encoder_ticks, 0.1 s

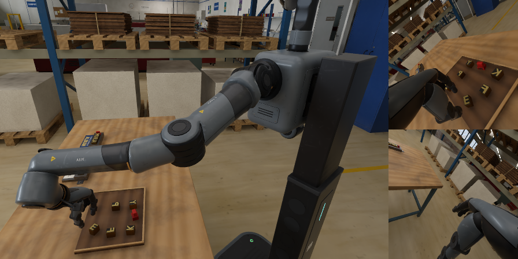R joints 2 -1 -1 144 -2 -108 0, 431 -259 1065, 0 0 -100, 100 0 0, 96, tips 17 -13 122, 29 106 123, 6 107 125, -18 107 121. L joints -20 70 19 56 113 -83 -98, 271 691 894, 1 -1 -100, -67 74 -2, 18, tips 17 -22 123, 26 -70 125, 6 -44 75, -13 -41 66. Torso joints 740. Base. Camera -326 781 1445, 68 -60 -43, -65 -76 2
2066,2036,2033,3684,2025,816,2051,96,17,-13,122,29,106,123,6,107,125,-18,107,121,1825,2839,2268,2689,3333,1101,928,18,17,-22,123,26,-70,125,6,-44,75,-13,-41,66,740,0,0,2048

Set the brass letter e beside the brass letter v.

2066,2036,2033,3684,2025,816,2051,96,17,-13,122,29,106,124,6,107,125,-18,107,121,1843,2834,2255,2671,3323,1096,917,19,17,-22,123,25,-70,125,6,-44,75,-13,-41,66,740,0,0,2048
